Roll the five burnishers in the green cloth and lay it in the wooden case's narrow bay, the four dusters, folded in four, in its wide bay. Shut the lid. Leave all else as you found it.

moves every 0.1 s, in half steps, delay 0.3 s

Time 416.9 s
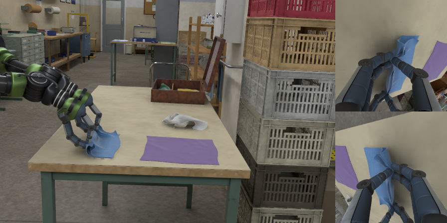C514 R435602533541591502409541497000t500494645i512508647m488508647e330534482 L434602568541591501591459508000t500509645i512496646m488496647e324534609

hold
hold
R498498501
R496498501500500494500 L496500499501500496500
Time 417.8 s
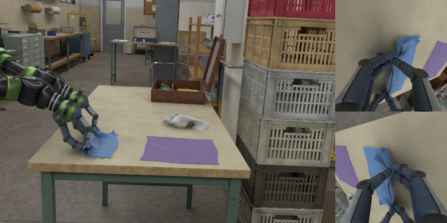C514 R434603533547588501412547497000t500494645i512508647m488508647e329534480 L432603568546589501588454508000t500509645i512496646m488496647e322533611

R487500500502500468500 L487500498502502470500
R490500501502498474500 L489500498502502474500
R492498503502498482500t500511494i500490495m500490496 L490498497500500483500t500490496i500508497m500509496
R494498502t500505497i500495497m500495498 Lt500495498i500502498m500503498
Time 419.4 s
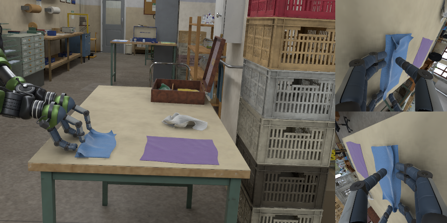C514 R428602533566575502425566497020t500481646i512518647m488518647e326532474 L426602568566575502575434507020t500519645i512482646m488482646e319532617

R477498500499500511500 L476498498499500511500
R485498501
hold
hold
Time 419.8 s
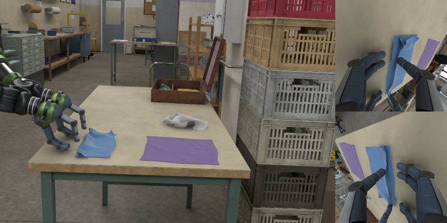C514 R423602533560580502420560497025t500478646i512521647m488521647e325532471 L421602568560580502580440507026t500522645i512479646m488479646e318531620

L498500501
hold
hold
hold
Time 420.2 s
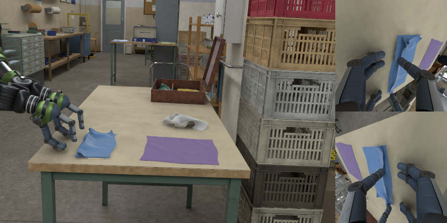C514 R421601533559581502419559497026t500478646i512521647m488521647e325531470 L420602568558581502581442508026t500522645i512479646m488479646e317531621

hold
L501500502
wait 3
R508500499499500504500 L509500501501500504500
R517500500501500508500t500499500i500501500m500501500 L520498502501500508500t500501500i500499500m500499500
R530498502501500515500 L532498502500500513500
R537498502500500519500 L540496501498500518500
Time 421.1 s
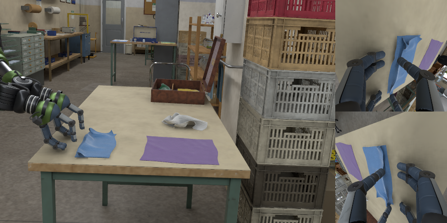C514 R422602533558581502419558497026t500478646i512521647m488521647e325531471 L420602568558582502581442507026t500522645i512479646m488479646e317531620

R541498503499500522500t500499500i500501500m500501500 L544496500499500522500m500499500
R541498503500500523500i500501500m500501500 L545496502498500524500t500501500i500499500
R537496504500500525500 L542494500498500526500
R533496504499500528500 L536496500498500526500
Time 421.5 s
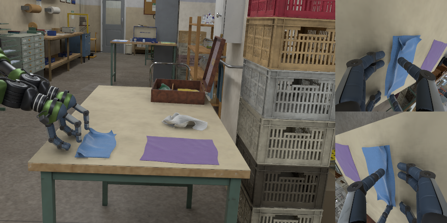C514 R427602533550586502414550497028t500477646i512522647m488522647e326532475 L426602568550586502586450508028t500523645i512478646m488478647e319532615

R528498503500500530500 L530498500499500528500
R524502502498500532500 L525502500498500532500
R520506502499500534500 L522506501500500536500
R517510500498500539500 L519508500498500539500
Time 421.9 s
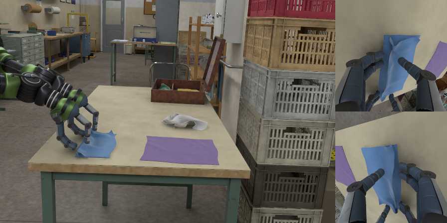C514 R432602534537593501407537498029t500476646i512523647m488523647e329534481 L432602568537593501593463508030t500524645i512477647m488477647e324534609

R515512501498500539500 L515510499498502539500
R513512502498498539500 L513512500498502539500
R509512501499498534500 L508512499499502534500
R507508502499500528500 L506510500499500528500
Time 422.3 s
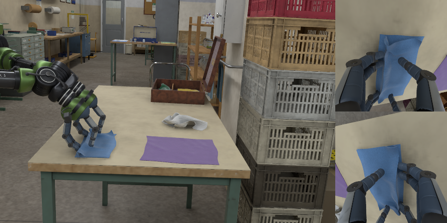C514 R435603534517598501402517498029t500476646i512523647m488523647e337535488 L435603569517598501598483509030t500524645i512477647m488477647e332535604

R503506501500500519500 L502506499498500520500
R500502500
hold
hold
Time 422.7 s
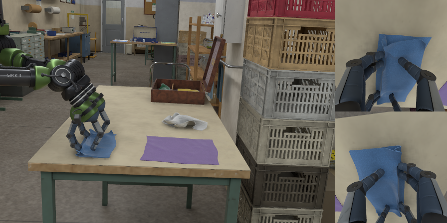C514 R437605534501600501400501497029t500476646i512523647m488523647e344535492 L436605568501600500600499508030t500524645i512477647m488477647e340535600

hold
hold
hold
R500500500 L500500500
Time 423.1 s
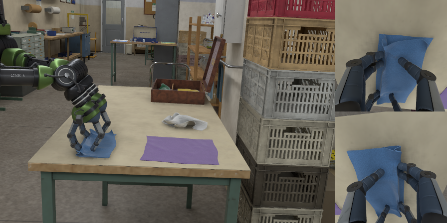C514 R436605534499600501400499497029t500476646i512523647m488523647e345535492 L436605568498600500600501508030t500524645i512477647m488477647e340535600

R498502501
hold
R498502501 L498500501
R497504499
hold
Rt500499500
hold
Rt500499499m500501500
hold
L497500499
R500502500t500498500i500503500m500503500 Lt500503500i500498500m500497500
Rm500504500 L500500500
R502502499t500496500i500506500m500506500 L503500501t500505500i500496500m500496500
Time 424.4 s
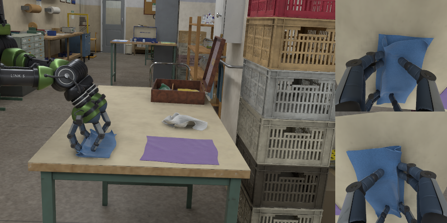C514 R436606534499600501400499497030t500476645i512523646m488523646e345535492 L436606568499600500600501508030t500524645i512477647m488477647e341535600

R504500499t500497501i500506501m500506501 L504500501t500505500m500497500
R504500501t500495501i500508501m500508501 L506500500t500507500i500496500m500496500
R504502501t500495501i500507501m500507501 L506500500t500506501i500496500
R504502501t500493500i500508500m500508500 L506500500t500507501i500495500m500496500
R506502500t500492500i500508500m500507500 L504500501t500506501m500497500
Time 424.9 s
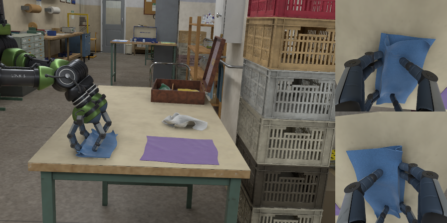C514 R437606534499600501400499497037t500473645i512527646m488527646e345535493 L437606569499600500600501508038t500528645i512474647m488473647e341535599

R506502500t500490500i500508500m500507500 L504502501t500508500i500496500m500495500
R506502498t500491500i500503500m500501500 L507502502i500497500
R506500498t500490500i500501500m500501500 L507500502t500507500i500496500m500495500
R506500498 L507500502
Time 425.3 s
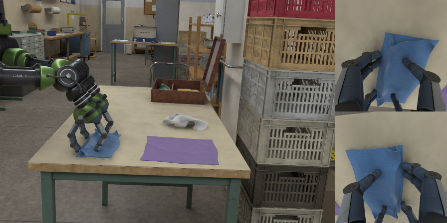C514 R438606534499600501400499497050t500468645i512535647m488535647e346535493 L438606569499600500600501508048t500534646i512469647m488469647e342535599

R506502500i500499500 Lt500504500
Rt500504500i500497500m500497500 L504500499
Rt500512499i500493499m500493499 Lt500501500i500499500
Rt500517498i500489498m500489498 L500500500t500499500
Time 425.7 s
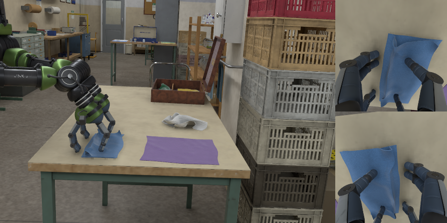C514 R439606534499600501400499497061t500459645i512537647m488536647e347535494 L439606569499600500600501508058t500540646i512465647m488465647e343535599

hold
Rt500495501i500505501m500505501 Lt500498500
Rt500489502 Lt500498500
Rt500486502 Lt500497500
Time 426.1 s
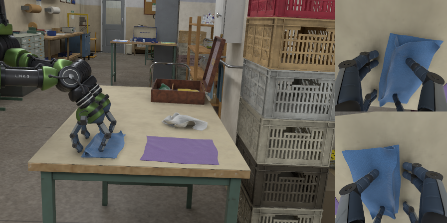C514 R440606534499600501400499497042t500470644i512529645m488529645e347535494 L439606569499600500600501508059t500541645i512465647m488464647e343535598

Rt500489502i500505501 Lt500497500
Ri500503500m500502500 Lt500497500
Ri500503500 Lt500497500
Ri500501500
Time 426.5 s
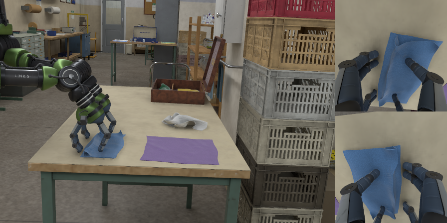C514 R440606534499600501400499497054t500463645i512535647m488535647e347535494 L439606569499600500600501508058t500539645i512464647m488464647e343535599

Rt500497500i500499500 Lt500498500
Rt500498500
R497496499t500502500i500498500m500498500 L498492501
R497484499498502501500t500507499i500495499m500494499 L498480501500498500500
R497472499498504501500t500511498i500492499m500491499 L497466499499496498500
R498458501t500502500i500499500m500501500 L497454499499494498500t500501500
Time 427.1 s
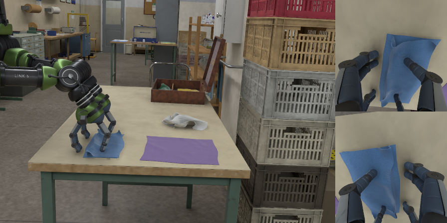C514 R440606534499600501400499497059t500460646i512536647m488536647e347535494 L439606569499600500600501508055t500537645i512464647m488464647e343535599

R498452501499506498500i500502500 L497452499501494497500
R498450501499506498500t500498501i500502501m500503501 L498452501501492497500t500501500m500501500
R497452497499508498500t500499500i500502500m500502500 L499458498499490498500
R497456492500508500500m500499500 L501464497500486500500t500499500i500501500
